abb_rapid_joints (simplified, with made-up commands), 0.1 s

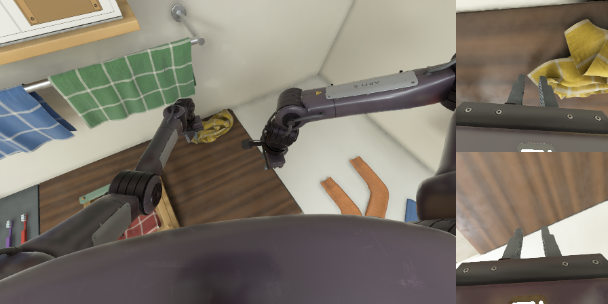R joints 96 45 -124 116 -59 -13 66, 403 -188 911, 8 1 -100, 100 1 8, 31. L joints 40 -8 -12 39 -4 -79 30, 615 87 803, 0 1 -100, 19 -98 -1, 23. Torso joints 819. Base. Head -8 60. Camera 123 -11 1513, 49 -7 -87, -14 -99 0
T_ROB_R: MoveAbsJ [96.1,45.4,-123.5,115.9,-59.3,-12.9,66.1], v10, fine, tool0;
T_ROB_R: g_MoveTo 30.7;
T_ROB_L: MoveAbsJ [39.6,-8.3,-12.2,38.6,-4.4,-78.7,29.9], v10, fine, tool0;
T_ROB_L: g_MoveTo 22.6;
Set_torso [818.9];
Set_base [0.0,0.0,0.0];
Set_head [-7.9,60.1];

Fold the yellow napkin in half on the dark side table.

T_ROB_L: MoveAbsJ [39.7,-8.3,-12.4,37.3,-4.2,-77.1,29.9], v60, fine, tool0;
T_ROB_L: g_MoveTo 15.6;
